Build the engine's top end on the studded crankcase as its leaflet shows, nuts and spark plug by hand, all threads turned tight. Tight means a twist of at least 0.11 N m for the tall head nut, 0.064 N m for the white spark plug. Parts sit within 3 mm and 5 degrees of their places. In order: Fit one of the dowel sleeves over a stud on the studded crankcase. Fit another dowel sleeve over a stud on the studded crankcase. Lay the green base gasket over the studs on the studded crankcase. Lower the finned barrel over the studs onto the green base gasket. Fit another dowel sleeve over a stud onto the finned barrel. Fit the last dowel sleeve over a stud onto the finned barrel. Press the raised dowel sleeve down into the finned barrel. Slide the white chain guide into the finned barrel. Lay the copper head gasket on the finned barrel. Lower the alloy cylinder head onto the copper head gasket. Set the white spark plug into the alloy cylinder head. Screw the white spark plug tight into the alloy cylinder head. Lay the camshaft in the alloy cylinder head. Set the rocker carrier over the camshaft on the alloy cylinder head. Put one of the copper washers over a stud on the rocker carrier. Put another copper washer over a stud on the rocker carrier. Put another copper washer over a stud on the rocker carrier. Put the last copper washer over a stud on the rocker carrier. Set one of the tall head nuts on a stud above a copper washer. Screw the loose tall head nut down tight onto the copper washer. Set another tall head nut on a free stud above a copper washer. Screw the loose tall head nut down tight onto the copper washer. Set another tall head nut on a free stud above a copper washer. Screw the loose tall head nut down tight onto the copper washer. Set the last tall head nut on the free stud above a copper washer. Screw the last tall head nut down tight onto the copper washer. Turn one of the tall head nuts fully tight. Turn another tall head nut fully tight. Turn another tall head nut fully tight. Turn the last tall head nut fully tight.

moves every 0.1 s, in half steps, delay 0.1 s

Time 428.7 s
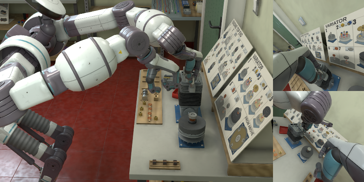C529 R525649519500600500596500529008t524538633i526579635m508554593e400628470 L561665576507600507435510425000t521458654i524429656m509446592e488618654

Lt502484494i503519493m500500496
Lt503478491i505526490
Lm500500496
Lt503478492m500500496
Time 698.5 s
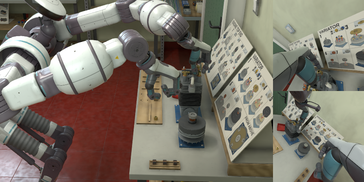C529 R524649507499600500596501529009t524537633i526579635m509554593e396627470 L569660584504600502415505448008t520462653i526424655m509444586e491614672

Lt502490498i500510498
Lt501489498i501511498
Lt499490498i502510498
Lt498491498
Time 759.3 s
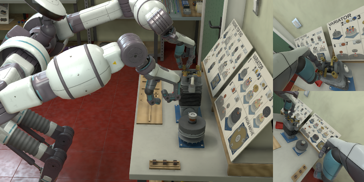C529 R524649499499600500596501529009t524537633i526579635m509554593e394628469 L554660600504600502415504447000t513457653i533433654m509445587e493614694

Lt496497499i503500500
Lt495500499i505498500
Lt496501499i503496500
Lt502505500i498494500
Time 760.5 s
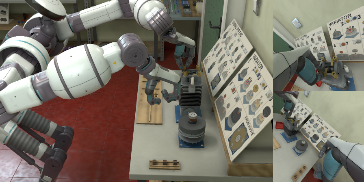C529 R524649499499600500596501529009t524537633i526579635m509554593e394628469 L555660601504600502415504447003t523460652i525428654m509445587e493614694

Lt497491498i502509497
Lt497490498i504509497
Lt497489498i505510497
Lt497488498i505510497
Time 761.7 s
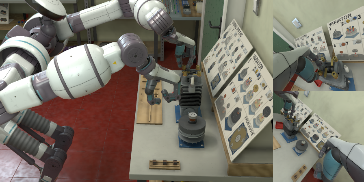C529 R524649499499600500596501529009t524537633i526579635m509554593e394628469 L555660601504600502415504447000t507455652i538432654m509445587e493614695

Lt513508500i489493500
Lt514506500i488495500
Lt510501500i493500500
Lt504494499i497506499
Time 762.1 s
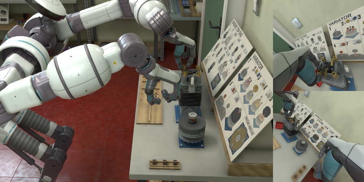C529 R524649499499600500596501529009t524537633i526579635m509554593e394628469 L555660601504600502415504447008t522463652i525425654m509445587e493614695

Lt501489498i500510498
Lt499490498i501510498
Lt499491498
Lt498491498i502509498
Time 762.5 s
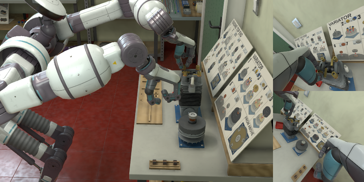C529 R524649499499600500596501529009t524537633i526579635m509554593e394628469 L555660601504600502415504447003t522460652i524429654m509445587e493614694

Lt497490498i503509497
Lt497489498i505510497
Lt497488498i505510497
Lt497487498i504510497
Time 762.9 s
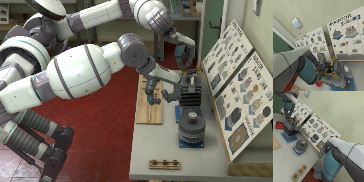C529 R524649498499600500596501529009t524537633i526579635m509554593e394628469 L555660600504600502415504447001t518459653i528430654m509445587e493614694

Lt498487498i502511497
Lt499487498i501511498
Lt497496499i503503500
Lt496498499i504500499
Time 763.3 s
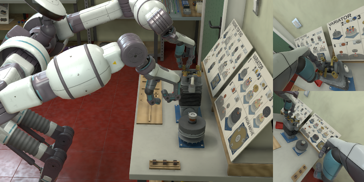C529 R524649499499600500596501529009t524537633i526579635m509554593e394628469 L555660601504600502415504447000t511455653i534434655m509445587e493614694

Lt496500499i505498499
Lt498502500i502496500
Lt504506500i497493500
Lt510508500i490492500
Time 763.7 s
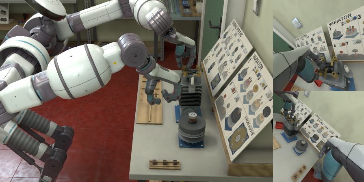C529 R524649499499600500596501529009t524537633i526579635m509554593e394628469 L555660601504600502415504447000t508457652i537430654m509445587e493614695

Lt514507500i487493500
Lt511503500i490498500
L500502500t507497499i496504499
Lt503491499i500509499
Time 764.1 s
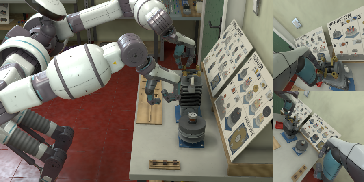C529 R524649499499600500596501529009t524537633i526579635m509554593e394628469 L555660601504600502415504447008t522463652i524425654m509445587e493614695

Lt501489498i501511498
Lt498490498
Li502509498
Lt497490498i503509498
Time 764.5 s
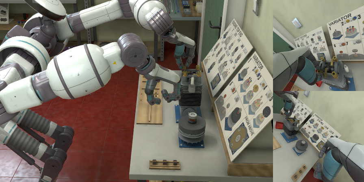C529 R524649499499600500596501529009t524537633i526579635m509554593e394628469 L555661601504600502415504447003t522460653i524429654m509445587e493614695

L500500500t497490498i504509497
Lt497489498i504510497
Lt497488498i504510497
Lt498487498i504511497
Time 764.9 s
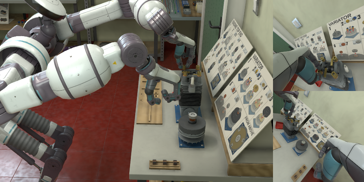C529 R524649499499600500596501529009t524537633i526579635m509554593e394628469 L555660600504600502415504447001t517459653i529430654m509445587e493614694

Lt499487498
Li501510497
Lt497497499i503501500
Lt495499499i504498500
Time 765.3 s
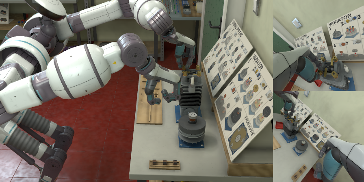C529 R524649499499600500596501529009t524537633i526579635m509554593e394628469 L554660600504600502415504447000t511455653i535435654m509445587e493614694

Lt496501499i504497500
Lt501504500i500494500
Lt508508500i493492500
Lt513508500i487492500
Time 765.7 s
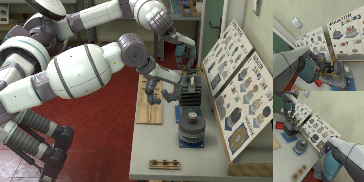C529 R524649499499600500596501529009t524537633i526579635m509554593e394628469 L555661601504600502415504447000t509457652i537430654m509445587e493614695

Lt513506500i488495500
Lt508499500i493501500
Lt504493499i499507499
Lt502489498i501511498
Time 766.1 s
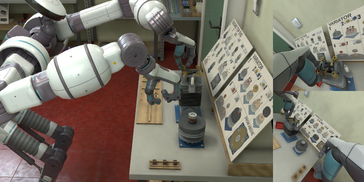C529 R524649499499600500596501529009t524537633i526579635m509554593e394628469 L555661601504600502415504447005t523461652i524427654m509445587e493614694

Lt499490498i501510498
Li501509498
Lt498491498i503509498
Lt497490498
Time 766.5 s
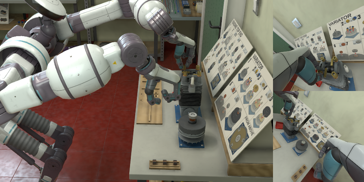C529 R524649499499600500596501529009t524537633i526579635m509554593e394628469 L555660600504600502415504447003t522460652i524429654m509445587e493614694

Lt497489498i505510497
Lt497488498i504510497
Lt497488498i504511497
Lt498487498i502511497
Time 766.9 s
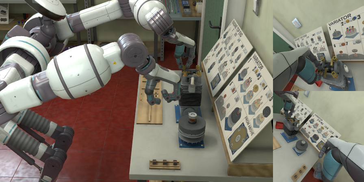C529 R524649499499600500596501529009t524537633i526579635m509554593e394628469 L554660600504600502415504447000t515458653i531431655m509445587e493614694

Lt500487498
Lt497496500i502502500
Lt496499499i504499500
Lt495500499i505498500
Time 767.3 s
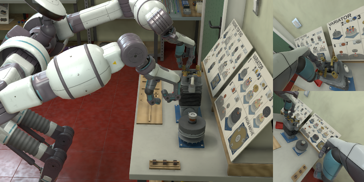C529 R524649499499600500596501529009t524537633i526579635m509554593e394628469 L555660601504600502415504447000t509455653i535434655m509445587e493614694

Lt499502500i502496500
Lt505506500i496493500
Lt512508500i490492500
Lt514507500i487494500
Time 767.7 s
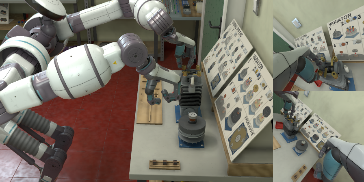C529 R524649499499600500596501529009t524537633i526579635m509554593e394628469 L555661601504600502415504447001t510458653i535428654m509445587e493614695

Lt511502500i491499500
Lt505496499i496505499
Lt502490498i500510498
Lt501489498i501511498
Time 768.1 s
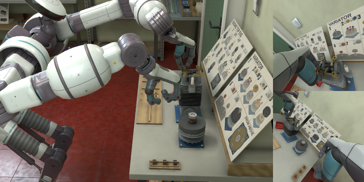C529 R524649499499600500596501529009t524537633i526579635m509554593e394628469 L555661601504600502415504447005t523461652i524427654m509445587e493614694

Lt499490498
Lt498491498i502509497
Lt497490498i503509497
Lt497490498i505510497
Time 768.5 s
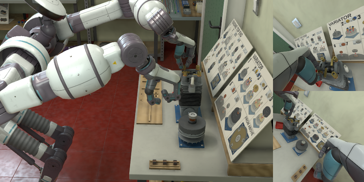C529 R524649499499600500596501529009t524537633i526579635m509554593e394628469 L555660600504600502415504447003t521460653i525429654m509445587e493614694

Lt497488497i505510497
Lt497488498i504510497
Lt498487498i503511497
hold
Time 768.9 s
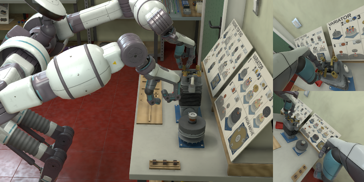C529 R524649499499600500596501529009t524537633i526579635m509554593e394628469 L554660600504600502415504447000t515457653i532432654m509445587e493614694

Lt501488498i500510498
Lt497497499i503500500
Lt495500500i505498500
Lt497501500i504496500
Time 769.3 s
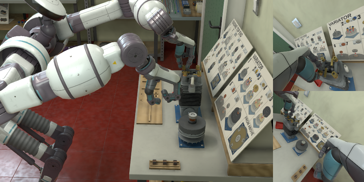C529 R524649499499600500596501529009t524537633i526579635m509554593e394628469 L555660601504600502415504447000t509455653i536435654m509445587e493614694

Lt502505500i499494500
L500502500t509508500i492492500
Lt513508500i487493500
Lt512504500i489496500
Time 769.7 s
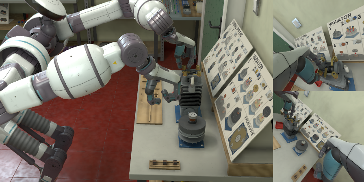C529 R524649499499600500596501529009t524537633i526579635m509554593e394628469 L555661601504600502415504447005t513461653i533427654m509445587e493614695

Lt508498499i494502499
Lt504492498i499508498
Lt502489498i501511498
Lt499490498i501510498
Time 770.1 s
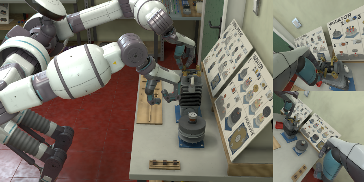C529 R524649499499600500596501529009t524537633i526579635m509554593e394628469 L555661601504600502415504447004t523460652i525428654m509445587e493615695

hold
Lt498491498
L500500500i502509498
Lt498490498i503509498
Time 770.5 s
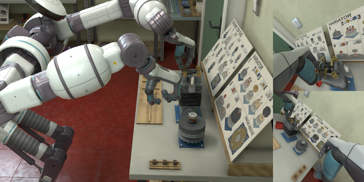C529 R524649498499600500596501529009t524537633i526579635m509554593e394628469 L555661600504600502415504447003t521460653i524429654m509445587e493614694

Li503509497
Lt498490498i503509497
hold
Lt499490497i502509497
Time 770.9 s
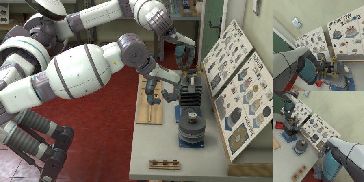C529 R524649499499600500596501529009t524537633i526579635m509554593e394628469 L555661600504600502415504447002t519459653i528430655m509445587e493614694

Lt498499500i502500500
Lt497502500i502497500
Lt497503500i502496500
Lt500503499i500496499
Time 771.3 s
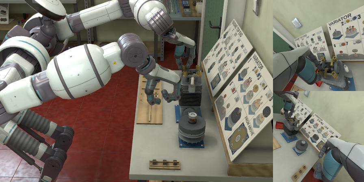C529 R524649499499600500596501529009t524537633i526579635m509554593e394628469 L555661601504600502415504447004t516460653i530428655m509445587e493614694

Lt503503499i497497500
Lt506502500i494498500
Lt506502500i494498500
Lt505498500i497502500
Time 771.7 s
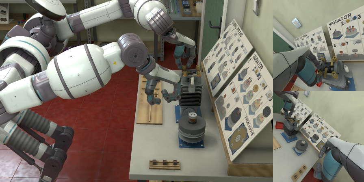C529 R524649499499600500596501529009t524537633i526579635m509554593e394628469 L555661601504600502415504447009t520463653i526424654m509445587e493615695

Lt502493499i499506499
Lt501489498i501511498
Lt499489498i502511498
hold
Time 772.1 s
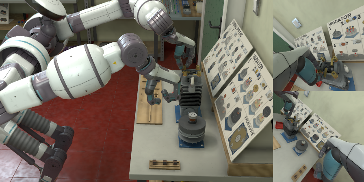C529 R524649499499600500596501529009t524537633i526579635m509554593e394628469 L555661600504600502415504447004t523460652i524428654m509445587e493615694

hold
hold
Lt499490497
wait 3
Lt499490498i502509497
Lt499499500i501500500
Lt499501500i501498500
Lt499503499i501495499
hold
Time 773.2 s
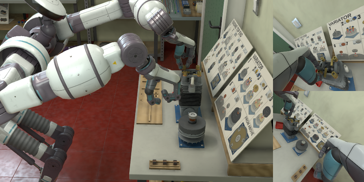C529 R524649499499600500596501529009t524537633i526579635m509554593e394628469 L555661601504600502415504447005t521461653i526428655m509445587e493614695

Lt500502500i499497500
Lt502501500i498499500
Lt503501500i497500500
Lt502499500i498501500
